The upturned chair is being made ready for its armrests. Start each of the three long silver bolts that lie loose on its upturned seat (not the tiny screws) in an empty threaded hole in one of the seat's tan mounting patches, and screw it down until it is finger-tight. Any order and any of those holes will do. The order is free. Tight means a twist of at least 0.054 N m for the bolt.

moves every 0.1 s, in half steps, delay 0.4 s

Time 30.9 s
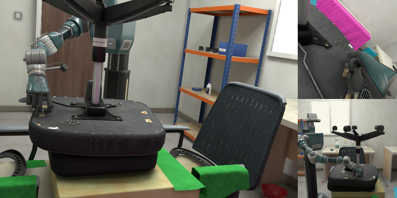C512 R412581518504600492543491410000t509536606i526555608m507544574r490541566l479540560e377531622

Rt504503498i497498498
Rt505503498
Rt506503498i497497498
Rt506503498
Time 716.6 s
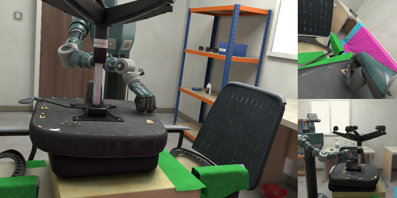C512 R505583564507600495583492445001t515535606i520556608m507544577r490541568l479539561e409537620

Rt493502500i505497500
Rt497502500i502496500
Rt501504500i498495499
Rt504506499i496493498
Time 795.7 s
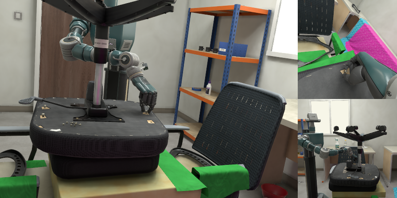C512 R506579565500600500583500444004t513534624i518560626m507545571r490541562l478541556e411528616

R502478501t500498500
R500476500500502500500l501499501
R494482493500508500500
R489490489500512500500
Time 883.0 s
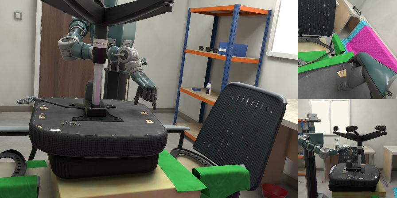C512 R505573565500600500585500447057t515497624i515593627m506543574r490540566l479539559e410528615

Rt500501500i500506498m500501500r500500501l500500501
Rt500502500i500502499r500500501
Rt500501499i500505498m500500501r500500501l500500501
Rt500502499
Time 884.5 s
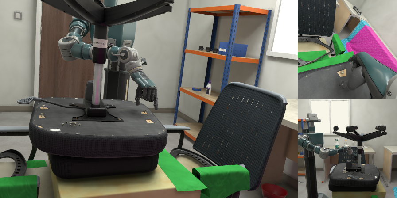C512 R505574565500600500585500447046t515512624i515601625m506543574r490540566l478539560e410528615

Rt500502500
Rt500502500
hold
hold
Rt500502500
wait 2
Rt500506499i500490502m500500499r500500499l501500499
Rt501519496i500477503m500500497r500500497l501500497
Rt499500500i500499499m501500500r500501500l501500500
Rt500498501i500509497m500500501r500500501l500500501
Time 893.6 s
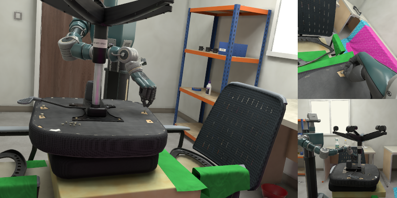C512 R504574565500600500585500447000t517544622i521554624m506544568r490541560l479540555e410528616

hold
hold
hold
hold
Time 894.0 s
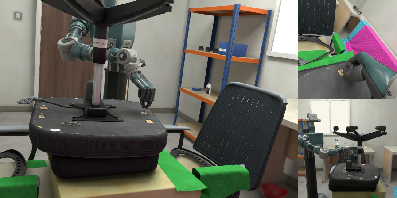C512 R504575565500600500585500447000t517544623i521554624m506544568r490541560l479540555e409529616

R500502504
R500504504
R501506503
R499506502
R501508503
R499506502
R498506504i499491495
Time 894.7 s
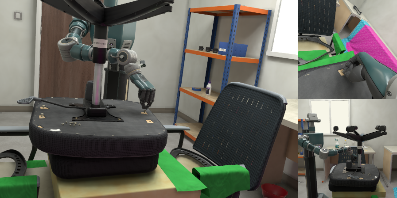C512 R504576565500600500585500447000t517544623i521554624m506544568r490541560l479540555e409529616

hold
hold
Ri499490495
Ri499489495
hold
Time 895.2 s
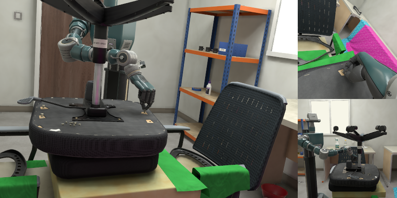C512 R504577565500600500585500447000t516544623i521553623m506544568r490541560l479540555e409530616

R497506501
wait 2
R497508501
R498510499
R498512499i500490495
R498514499i500492496
R500516500
R500518500t502511496
Rt503517493
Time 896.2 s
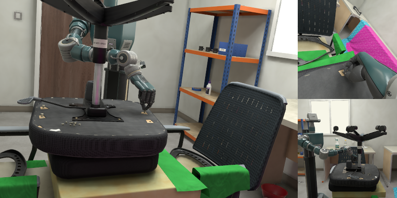C512 R504577565501600499585499447000t516543623i520552622m506544568r490541560l479540555e410530616

Rt504523489
hold
Rt503512495
Rt502508497i500495498
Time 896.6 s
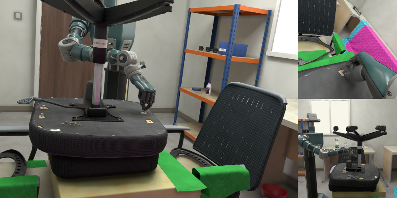C512 R504577565501600499585499447000t516544622i521553622m506544568r490541560l479540555e410530616

Rt502507497
Rt502506497
hold
Rt501507498
R499520502t501507498i499497499
R498524504t502512496
R498528504t504518493i500497499
R497530503t504520491
R497534503t505521491
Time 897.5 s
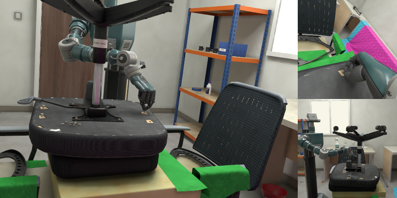C512 R504577565501600499585499447000t516544622i521553622m506544568r490541560l479540555e410530616

R498536504t504519492
R498538504503500503500t504516493i500497500
hold
hold
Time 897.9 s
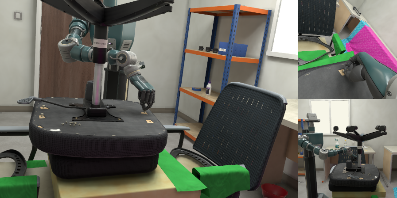C512 R504577565502600499585498447000t516547622i521555622m506544568r490541560l479540555e410530617

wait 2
R497538503503504503500i500497500
R497538503503508503500
R497538503502516505500e496508505
R497538503502522505500
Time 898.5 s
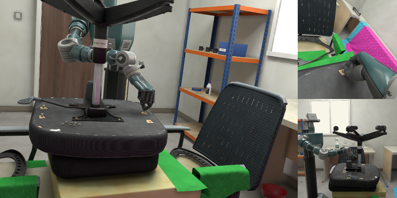C512 R504577565502600499585498447000t516547622i521555622m506544568r490541560l479540555e410530617

R497538503502526505500
R496538505503526503500
R494538504503526503500
R495538502505526504500
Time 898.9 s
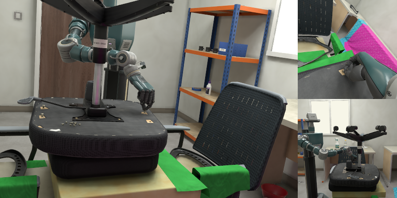C512 R504577565502600499579498439000t516547622i521555622m506544568r490541560l479540555e409530616

R495538502504526506500
R495538502504524506500
R495538502503516503500
hold
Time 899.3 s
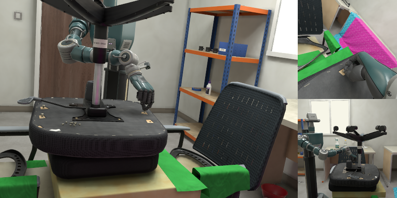C512 R504577566502600499568497426000t515548622i522555622m506544568r490541560l479540555e410532617

hold
hold
R495538502504502506500
hold
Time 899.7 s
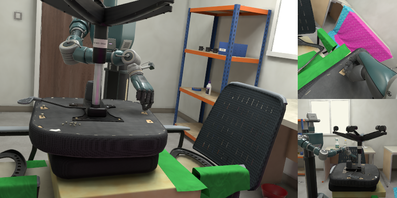C512 R504577566503600498559497419000t514548622i522555622m506544568r490541560l479540555e411533618

hold
R493542501
R493546501504504506500
R493546501504514506500
R495548502505526504500
R493546501505522504500
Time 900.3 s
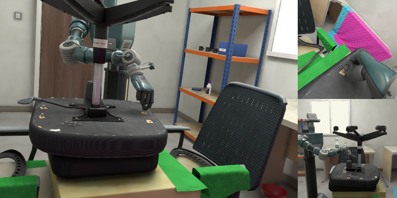C512 R504577566502600498559497419000t514548622i522555622m506544568r490541560l479540555e411533618

R493546501
hold
hold
R493534501e497502501
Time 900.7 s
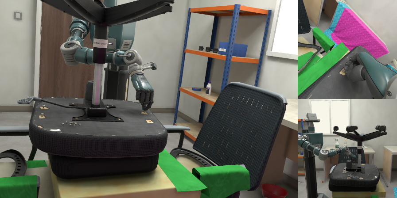C512 R504577566503600498549497413000t514548621i522555621m506544568r490541560l479540555e413534619

R494520500
R494506500
R494492498
R496486498
hold
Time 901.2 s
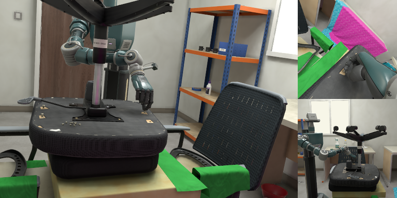C512 R504577566502600499549498413000t514548621i522555622m506544568r490541560l479540555e413533618

hold
hold
R501494503496494500500
R501490503493488501500
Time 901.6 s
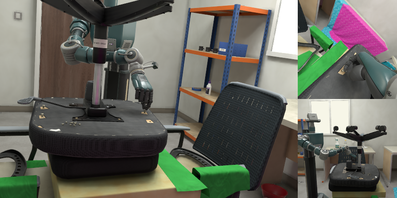C512 R503576566500600500548500412000t516551621i522559624m506544568r490541560l479540555e412532617

R501492503487482501500
R504498502484476502500
R506500502481472503500
R506500502481472503500
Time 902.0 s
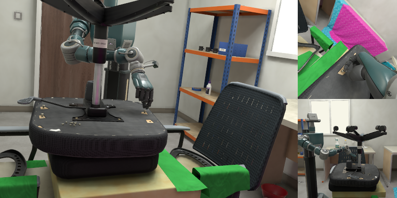C512 R503574566500600498552498414000t516551621i522559624m506544568r490541560l479540555e412531617

R503500503482472501500
R503500503482470501500
R503500503482470501500
R503500503481472503500e481506503
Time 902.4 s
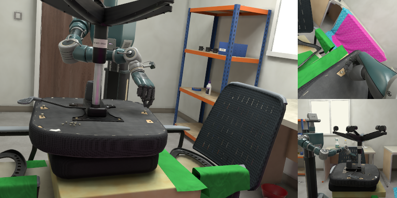C512 R504574565500599486566490426000t516551621i522559624m506544568r490541560l479540555e408531617

R503500503484478502500
R502500501489486500500e492516508
hold
R501500503498498499500
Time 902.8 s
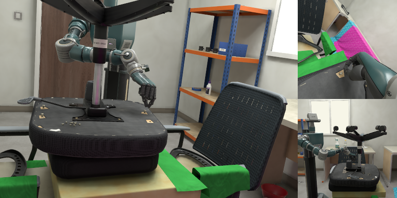C512 R505574565502597475579483441000t516551621i522559624m506544568r490541560l479540555e404531617

R501500503
hold
hold
hold
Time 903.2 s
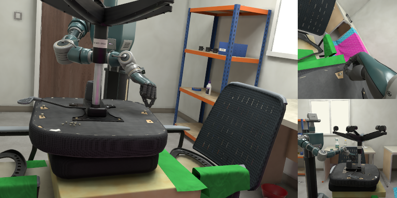C512 R505574565504595469584480449000t516551621i522559624m506544568r490541560l479540555e403533618

Rt506509496i500499500m500500501
Rt523516491i501520503m499499517r500499505l500500501
Rt537526482i505556495m498520547r499503534l501497513
Rt538533471i505569481m498571553r494541559l493515542
Rt522534465i503560471m499603520r490596537l484557545
Rt504530468m500585491r492599503l479582516
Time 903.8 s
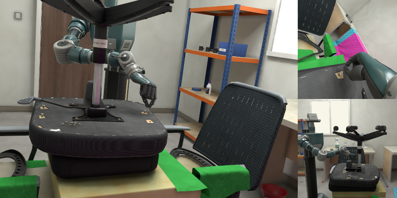C512 R505574565504595468584479449000t517552620i523561625m506543569r490541560l479540555e403533618

Rt497519479i499513487r498564478l484564491
Rt496508492i498500500m500509493l494527486
Rt500494504i493478519m499478512r501496503
Rt496478513i490444530m500428513r503451521l502485509
